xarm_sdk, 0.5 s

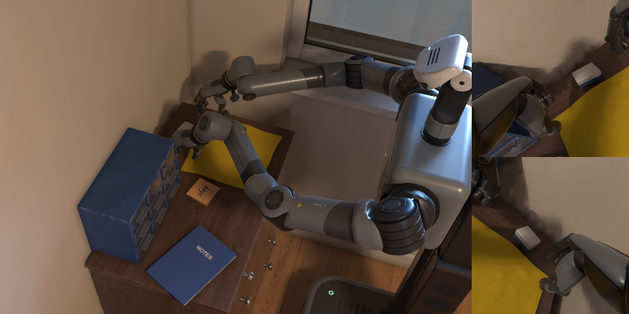R 698 -305 860, -1 -1 -100, 100 5 -1, 39, tips 17 19 124, 26 74 125, 6 74 124, -15 74 121. L 703 -98 862, -1 -3 -100, -100 5 0, 38, tips 17 -20 124, 26 -74 125, 6 -74 124, -15 -75 121. Camera 226 942 2187, 19 -62 -76, -95 -32 3
right.set_servo_cartesian([697.8, -305.1, 860.2, -179.4, 0.4, 92.9])
right.set_gripper_position(343)
right.move_thumb(17.0, 19.0, 123.6)
right.move_index(26.0, 74.1, 124.6)
right.move_middle(5.6, 74.4, 124.4)
right.move_ring(-15.0, 74.5, 121.2)
left.set_servo_cartesian([703.1, -97.8, 862.4, 179.8, -2.0, -93.0])
left.set_gripper_position(337)
left.move_thumb(17.0, -19.7, 123.6)
left.move_index(26.0, -74.1, 124.6)
left.move_middle(5.6, -74.4, 124.4)
left.move_ring(-15.0, -74.5, 121.1)

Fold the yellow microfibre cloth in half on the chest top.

right.set_servo_cartesian([699.1, -305.3, 857.9, -179.9, 0.4, 92.9])
right.set_gripper_position(346)
right.move_thumb(17.1, 18.5, 123.4)
right.move_index(25.9, 74.0, 124.4)
right.move_middle(5.6, 75.0, 124.7)
right.move_ring(-15.5, 74.3, 121.2)
left.set_servo_cartesian([703.6, -97.7, 861.0, 180.0, -2.1, -93.0])
left.move_thumb(17.1, -19.6, 123.7)
left.move_index(25.9, -74.0, 124.4)
left.move_middle(5.6, -74.9, 124.6)
left.move_ring(-15.5, -74.1, 121.1)
